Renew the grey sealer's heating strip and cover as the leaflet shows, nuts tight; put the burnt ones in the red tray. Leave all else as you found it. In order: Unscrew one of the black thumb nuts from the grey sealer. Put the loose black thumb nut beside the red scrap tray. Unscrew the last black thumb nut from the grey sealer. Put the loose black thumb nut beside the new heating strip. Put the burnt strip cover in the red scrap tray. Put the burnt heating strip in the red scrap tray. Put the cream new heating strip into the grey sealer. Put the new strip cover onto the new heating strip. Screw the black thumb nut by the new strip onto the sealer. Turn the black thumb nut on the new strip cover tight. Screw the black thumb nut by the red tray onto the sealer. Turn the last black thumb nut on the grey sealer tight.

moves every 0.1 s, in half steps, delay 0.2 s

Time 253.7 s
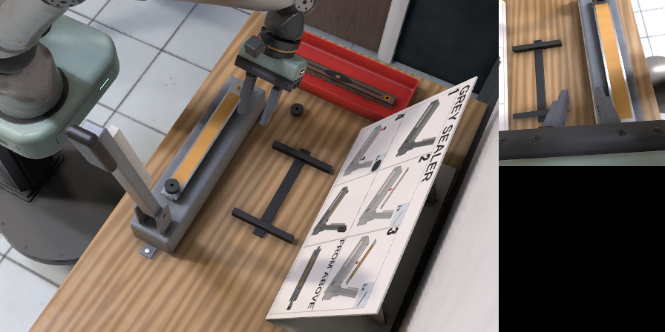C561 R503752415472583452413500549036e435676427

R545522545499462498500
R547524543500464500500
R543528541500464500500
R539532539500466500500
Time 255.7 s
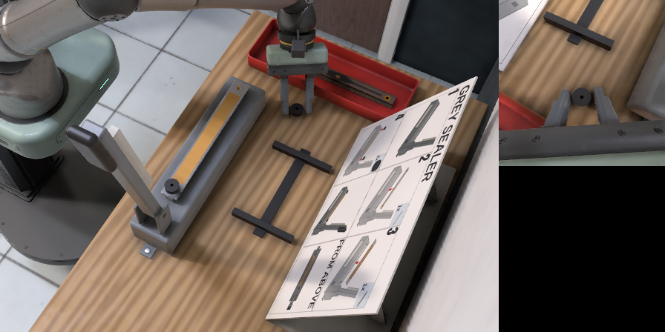C561 R524774432503583445400500493024e448687429

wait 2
R500490500
R500480500500498500500
R500470500500488500500
R497464499500476500500
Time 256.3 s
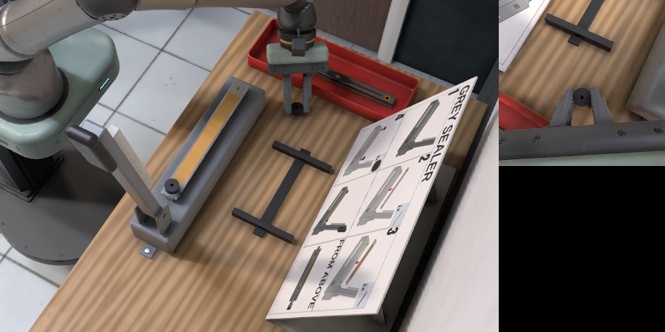C561 R524773432504583445400500493024e448686430

R488458500500468500500e453464490
R484458501500466500500e445462488
R478460500502466499500e438460492
R472464501502466499500
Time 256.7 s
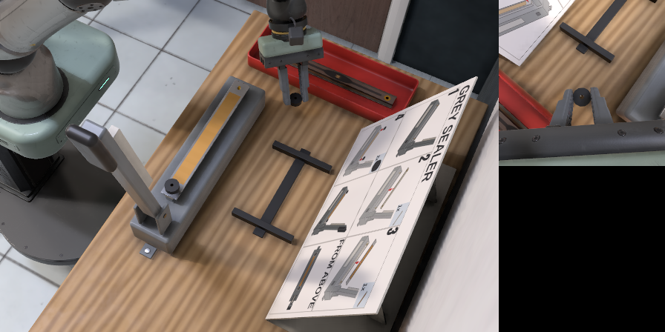C561 R522763432516583447404500471024e438678428

R468466502500464500500
R468470502500464500500
R464472499500464500500
R462476501500464500500
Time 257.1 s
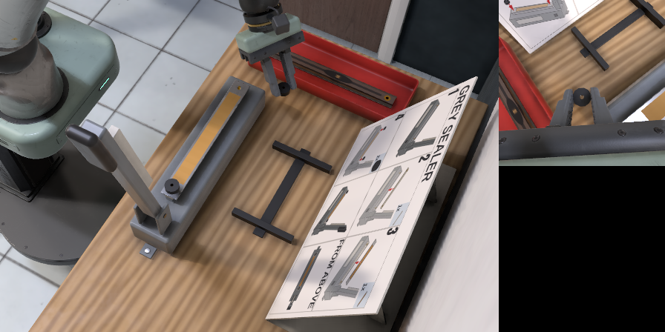C561 R516756433529583453414500449024e426671428

R459478503501466502500
R459480503501468502500e422472531
R465486501500472500500e435476540
R474492500500478500500e450482544
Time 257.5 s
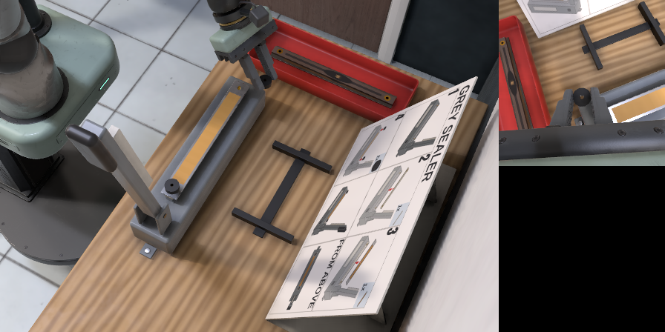C561 R508751433540584462431500427024e408663433

R478494502500480500500e458488532
R474498500500478500500e459494507
R469506501501474502500e458500472
R474510500501478502500
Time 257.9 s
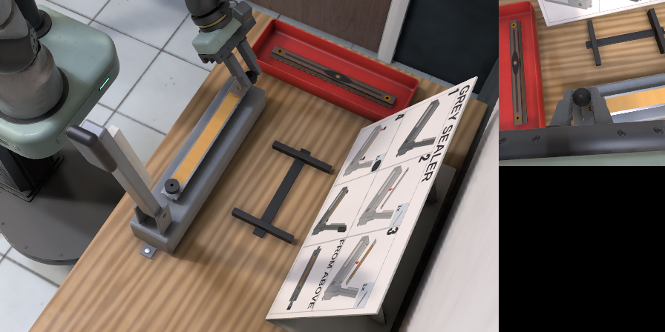C561 R501749434547583470446500416024e395658442

R487514499500490500500
R497512499
R500506500500500500500
R499502498
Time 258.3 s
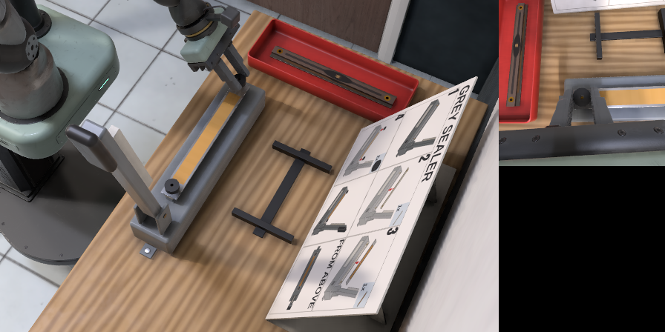C561 R497752434550584476457500410024e389659437

hold
hold
R500502500
R500506500
R501508502
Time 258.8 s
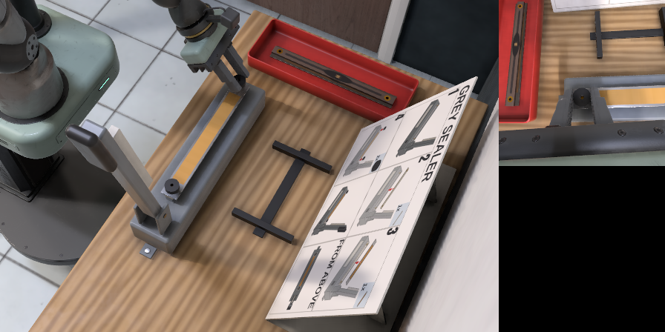C561 R497752434550584476457500410024e390659437

R501508502
R500508500
R499508498500502500500
R500506500500516500500
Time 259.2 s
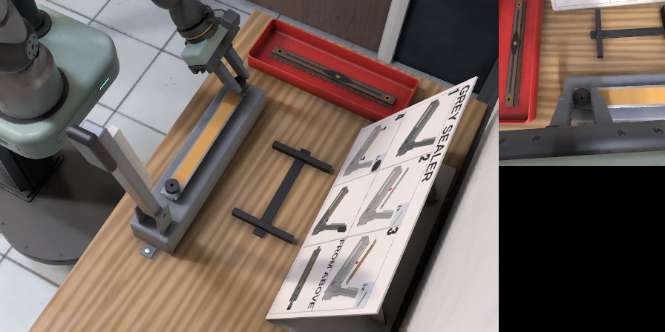C561 R497754434550584476456500410024e391658439

R500504500500530500500e520494564
R499502498500536500500e522498538
R499502498500536500500
R499502498500536500500
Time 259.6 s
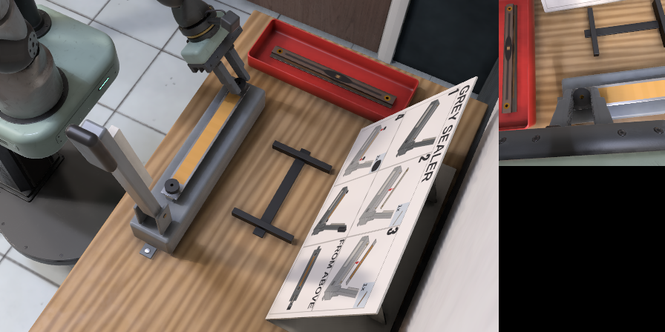C561 R497754433545583469443500418024e394657448

R499502498500538500500
R499502498500538500500
R500502500500538500500
R500502500500526500500
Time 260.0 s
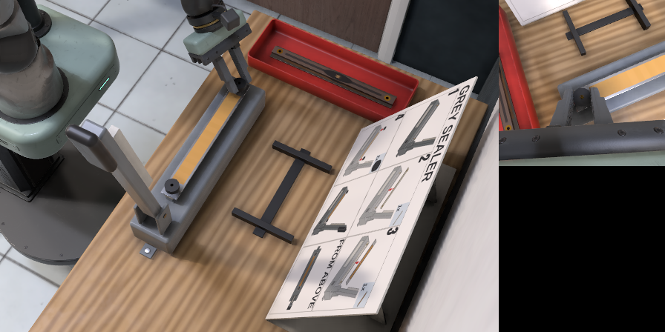C561 R497754433536583458425500434024e399659444

hold
hold
R500502500502500499510
R501500502502500499509
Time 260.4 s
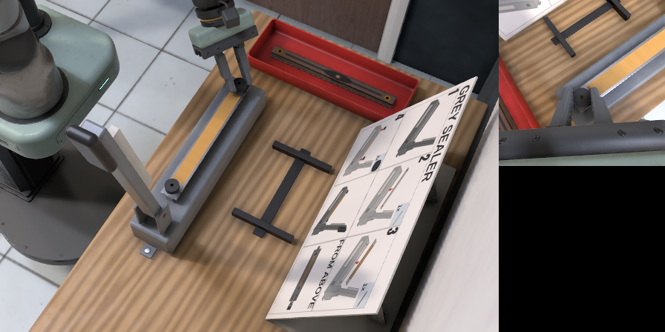C561 R497754433528583452414500450024e405660440

R502502503
R503504508
R498504518
R491500527
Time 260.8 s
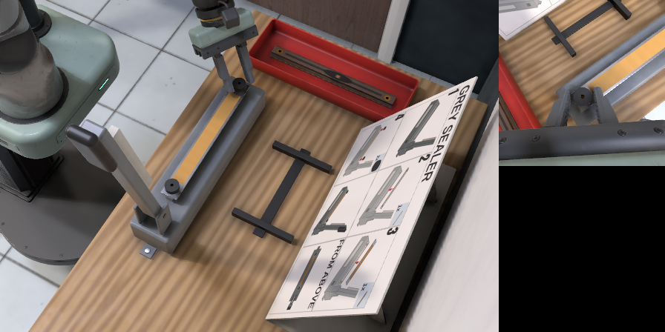C561 R497755434528583452414500450033e405660440

R485498524
R482498516
R485500495
R495502477
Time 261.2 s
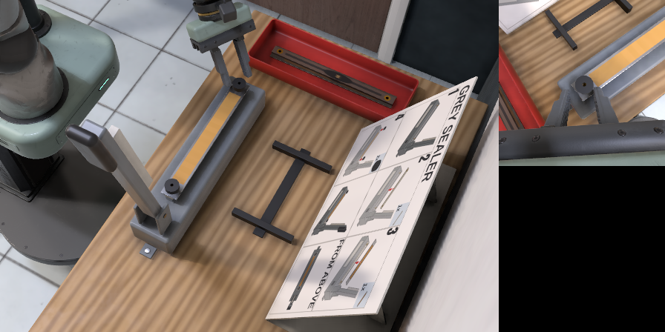C561 R495755438528583452414501450033e405660442

R513500461
R527500449
R528500455
R522500479
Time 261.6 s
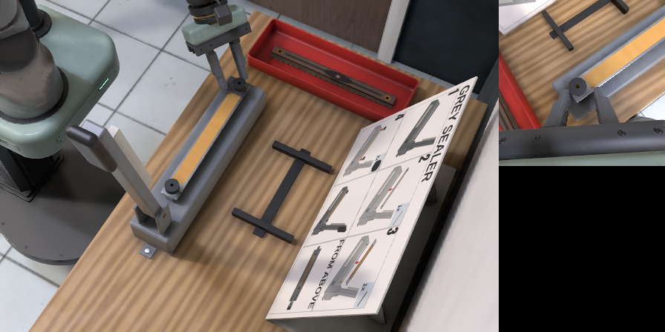C561 R496755433529583453414501449033e404660440

R514500503
R504500521
R487500539
R473500551
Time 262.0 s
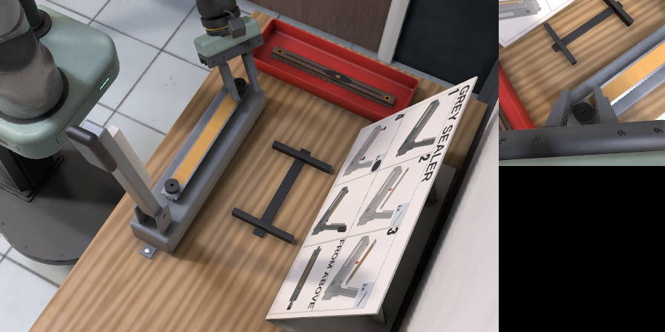C561 R500755429528583453414501449033e407661437

R473500543e481492526
R478500521
R485500495
R495500482
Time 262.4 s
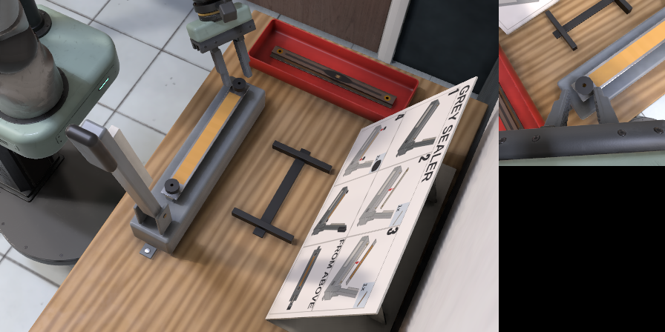C561 R495755438528583452414500450033e405660442

R513500461
R527500449
R528500455
R522500479
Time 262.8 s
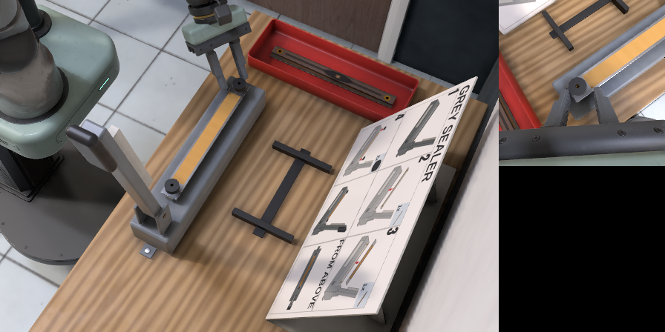C561 R495755435529583453414501449033e403659442

R514500503
R504500521
R487500539
R473500551
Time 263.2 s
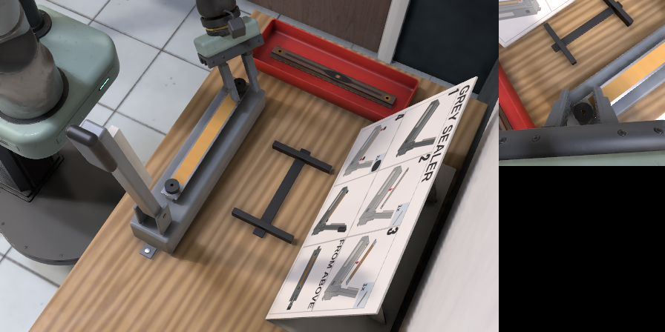C561 R499755429528583453414501449033e407661437

R473500543
R478500521
R486500497
R496500479e494500494
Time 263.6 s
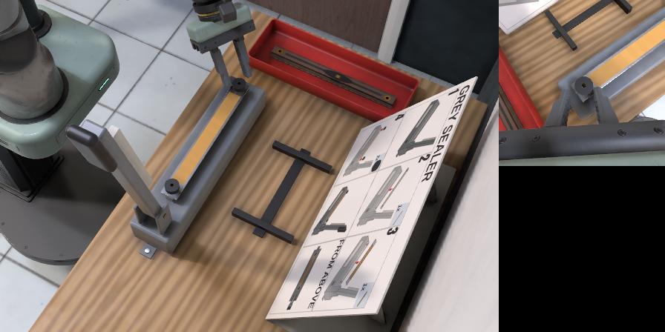C561 R495755438528583452414501449033e404660442

R513502461
R527500449
R528500458
R522500479
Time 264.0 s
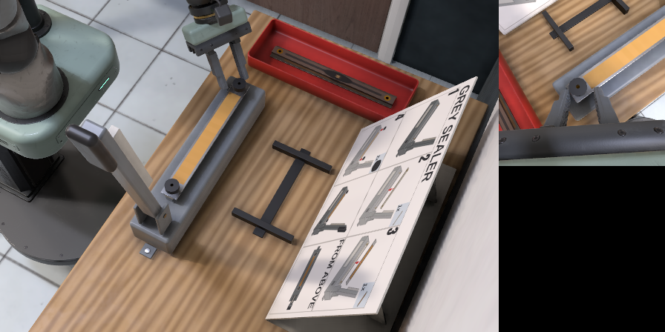C561 R496755433529583453414501449033e404660440

R516500502
R503500519
R487500539
R473500553
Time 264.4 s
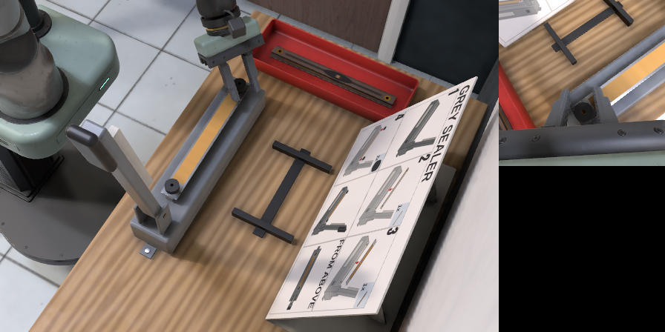C561 R500755429528583453414500449033e407662436

R473498543
R478498521
R486500497
R496500479
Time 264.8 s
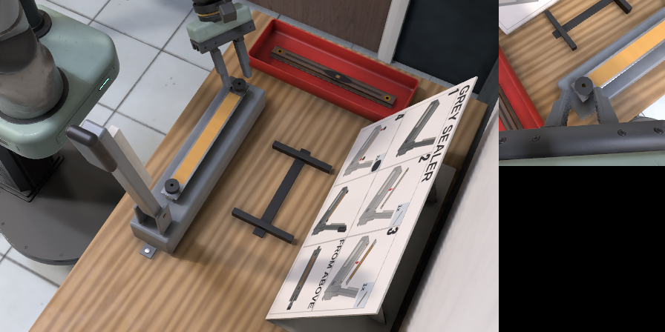C561 R495755438528583452414500450033e404660442

R513502461
R527500449
R527500457
R522500479
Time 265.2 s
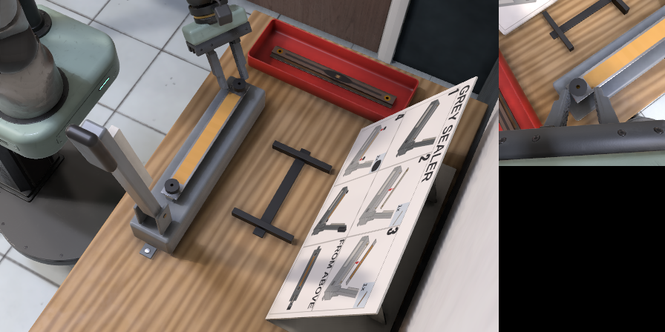C561 R495755435529583453414501449033e403659443

R514500503
R503500519
R487500539e499498510
R473500551
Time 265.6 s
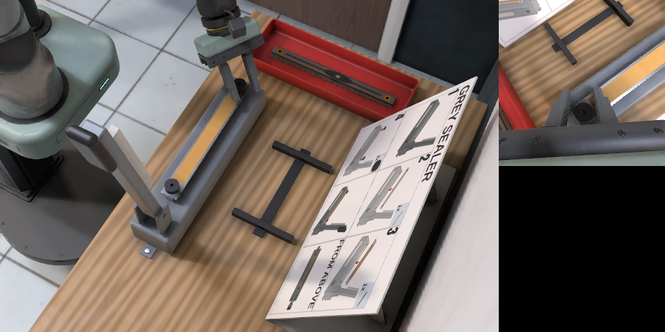C561 R500755429528583453414501449033e407661437

R473500543
R478500521
R485500495
R494500480
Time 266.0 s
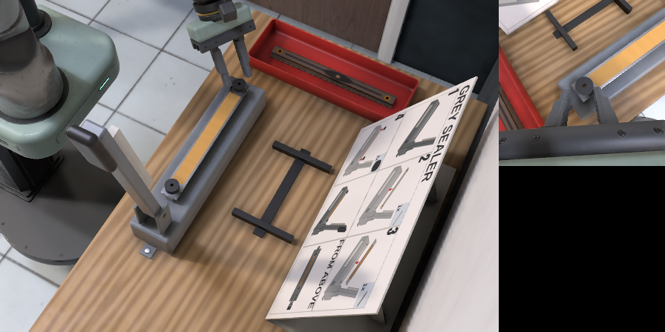C561 R495755438528583452414500449033e405660442

R513500461
R528500451
R528502455
R522502479
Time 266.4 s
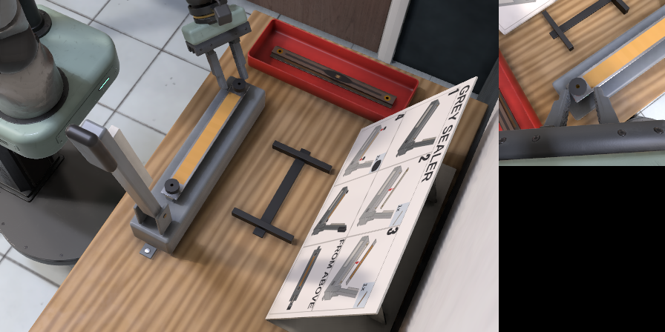C561 R495755435529583453414501449033e403659443

R515500505
R504500521
R487500539
R475500550
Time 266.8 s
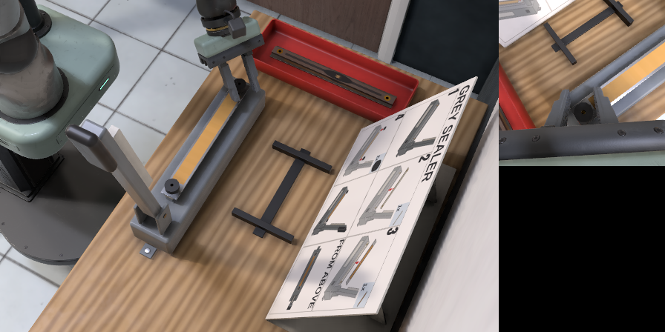C561 R500755429528583453414500450033e407662437

R477500534
R487498509
R495500496e494498499
hold
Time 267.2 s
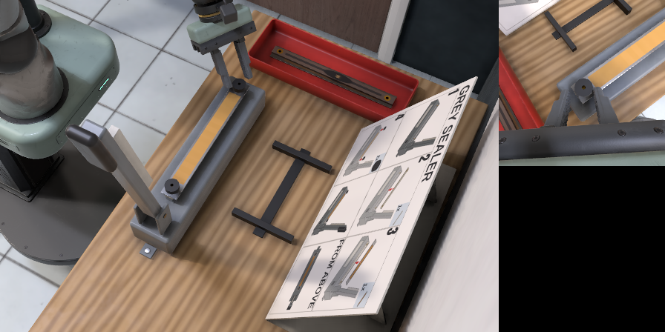C561 R495755437528583452414500450033e405660442

hold
hold
R493500497
R490500492
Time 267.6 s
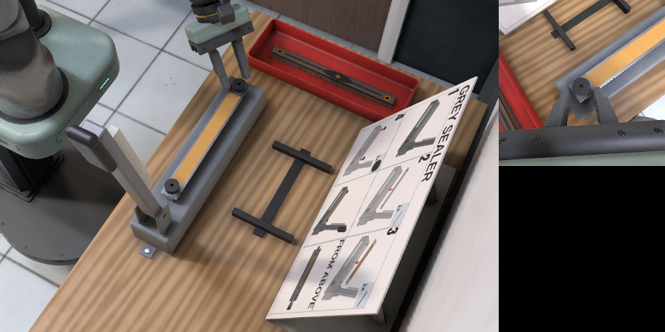C561 R495755436528583452414500450033e404660441

R504500473
R522500457
R526502462
R520502480
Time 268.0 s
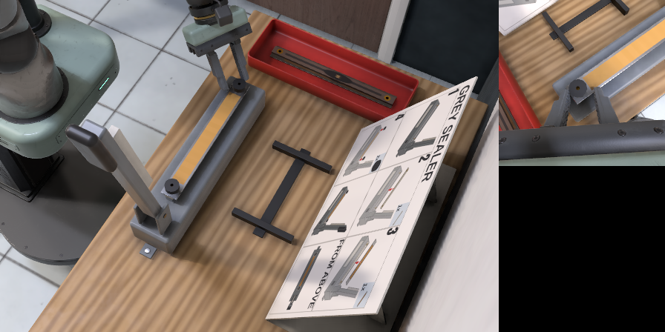C561 R495755434529583453414501449033e403659442

R514500503
R505498518
R489500535
R477500548
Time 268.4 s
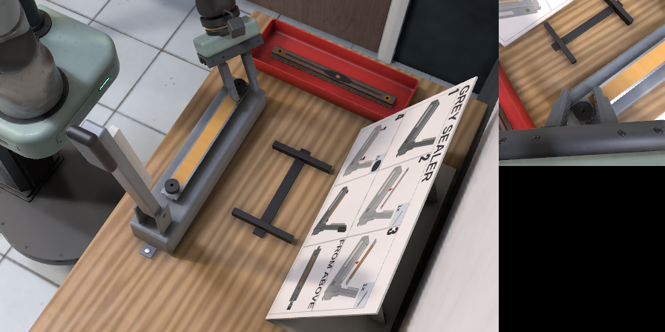C561 R499755430528583453414501450033e407661437

R474500541
R479500519
R485500495
R494500480
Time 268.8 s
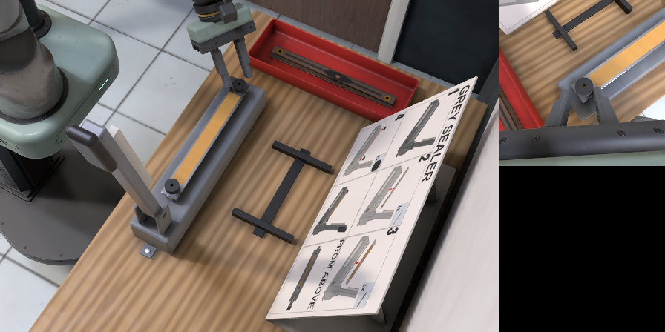C561 R495755438528583452414501450033e405660442

R512500464
R525500453e518512458
R524502460e522514457
R520502480e522512471
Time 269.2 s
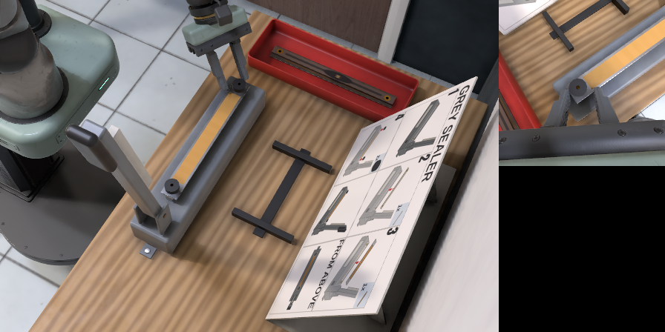C561 R496755433529583453414501449033e404660440

R516500502
R505500518
R488498536
R477498548
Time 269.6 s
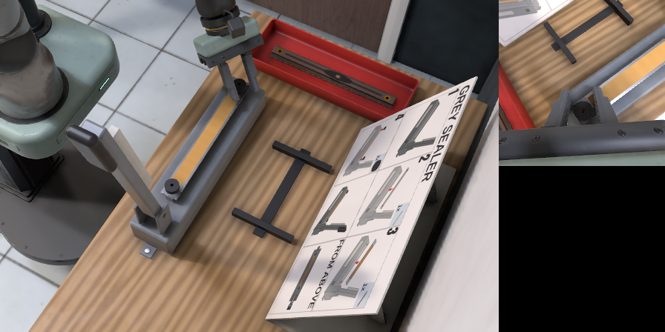C561 R499755430528583453414501450033e407662436

R478500533
R487500506
hold
hold
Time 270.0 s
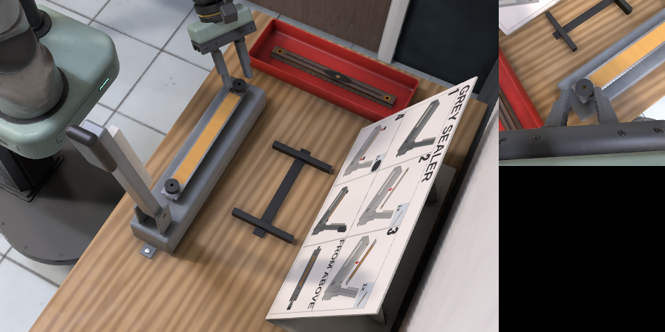C561 R495755437528583452414501449033e404660441

R500500500
hold
hold
R505500490500498500500
R510500482500494500500
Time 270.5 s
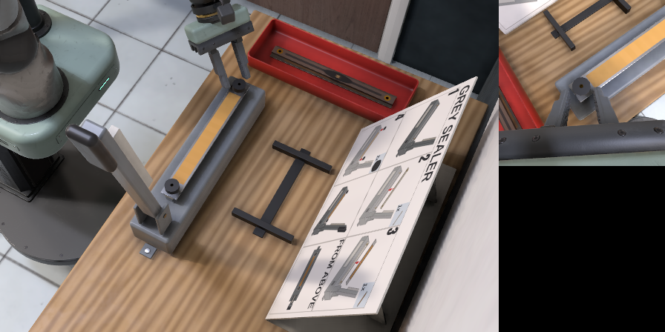C561 R495755436528583452414501450033e404660442

R509500485500494500500
R506500491500496500500
hold
R500500500500498500500
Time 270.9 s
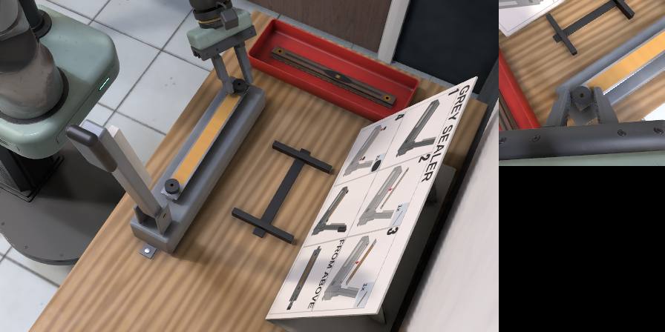C561 R497755433530583454416500446033e404660440

hold
hold
R500500500500500500467
hold
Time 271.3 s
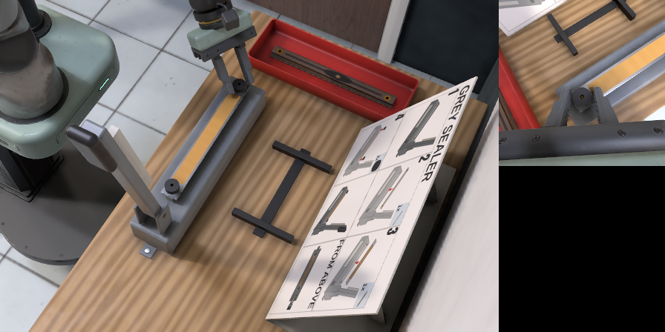C561 R497755433530583454416500446033e404660440

hold
hold
R500500500500504500500
R499500498500516500500
R499500498500530500500
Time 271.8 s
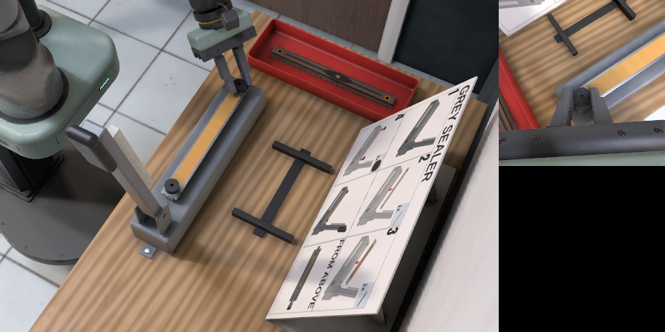C561 R497755433530583453415500447024e404660440

R499500498500538500500
R499500498500540500500
R499500498500538500500
R499500498500538500500
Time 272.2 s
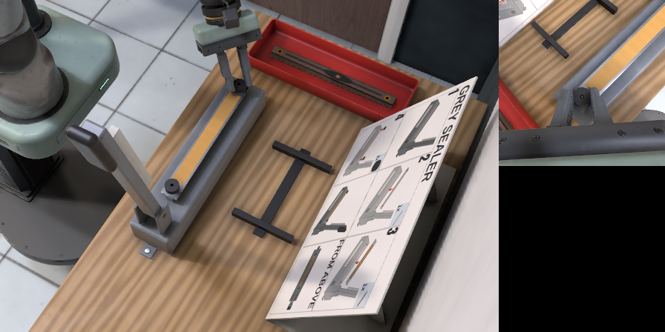C561 R496755433517583447404500470023e412663436

R499500498500540500500
R499500498500540500500
R499500498500538500500
R499500498500540500500e535520487
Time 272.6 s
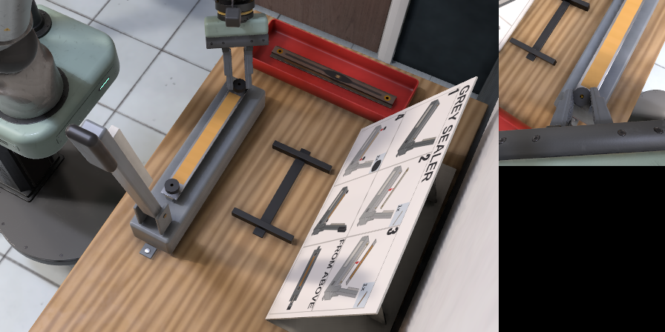C561 R496755433500583445400500499023e421667434

R499500498500540500500
R499500498500540500500
R497500499499540498500
R497500499499540498500
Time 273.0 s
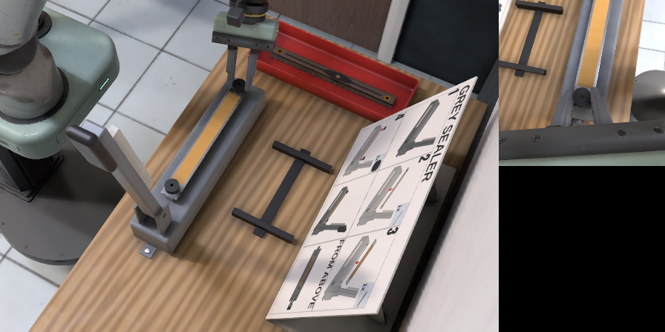C561 R496755433484583447404500528023e428671432

R497500499500540500500
R497500499500542500500
R497500499500542500500
R497500499500542500500
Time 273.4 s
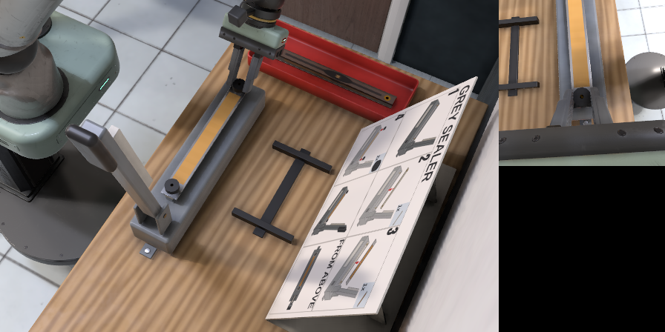C561 R496755433470583454416500554023e434674432

R497500499499542498500e520516490
R498500501499542498500
R498500501500542500500
R498500501500542500500
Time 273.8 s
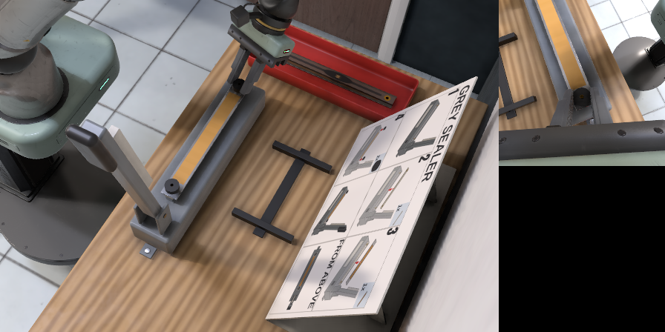C561 R495755433459583463432500574023e437677431

R498500501500544500500
R498500501499542498500
R498500501499526498500
R500500500
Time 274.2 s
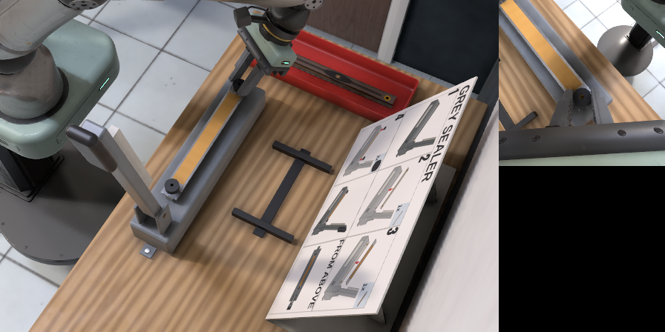C561 R495755434449583478461500592025e440680429

hold
hold
R500500500500502500511
hold
hold
